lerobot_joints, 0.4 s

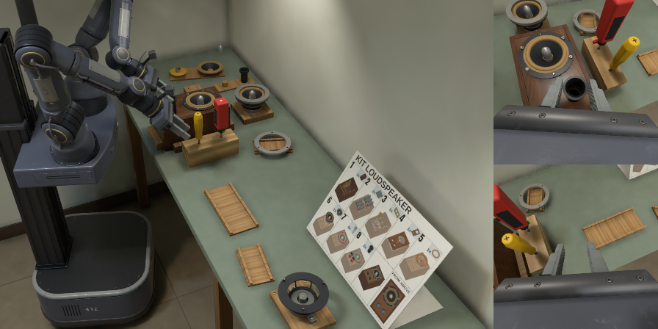R joints 18 1 21 134 94 -17 74, 439 -229 1019, 68 1 -73, 1 -100 0, 36. L joints -5 33 51 136 79 -67 120, 384 21 997, 73 -5 -68, -7 -100 0, 40. Torso joints 515. Base. Camera 502 -1731 2109, 7 77 -63, 100 -9 0
{"right_j1.pos": 17.6, "right_j2.pos": 0.5, "right_j3.pos": 21.1, "right_j4.pos": 134.1, "right_j5.pos": 93.7, "right_j6.pos": -16.7, "right_j7.pos": 74.3, "right_grip.pos": 33, "left_j1.pos": -5.5, "left_j2.pos": 33.3, "left_j3.pos": 51.3, "left_j4.pos": 135.6, "left_j5.pos": 79.2, "left_j6.pos": -66.6, "left_j7.pos": 119.8, "left_grip.pos": 37, "t1.pos": 515.1, "forward.pos": 0.0, "left.pos": 0.0, "turn_left.pos": 0.0}

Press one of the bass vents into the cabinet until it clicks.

{"right_j1.pos": 17.7, "right_j2.pos": 0.5, "right_j3.pos": 21.1, "right_j4.pos": 134.1, "right_j5.pos": 93.7, "right_j6.pos": -16.7, "right_j7.pos": 74.3, "right_grip.pos": 33, "left_j1.pos": -6.2, "left_j2.pos": 35.2, "left_j3.pos": 49.9, "left_j4.pos": 136.4, "left_j5.pos": 76.8, "left_j6.pos": -67.5, "left_j7.pos": 122.1, "left_grip.pos": 28, "t1.pos": 515.2, "forward.pos": -0.1, "left.pos": 0.0, "turn_left.pos": 0.0}
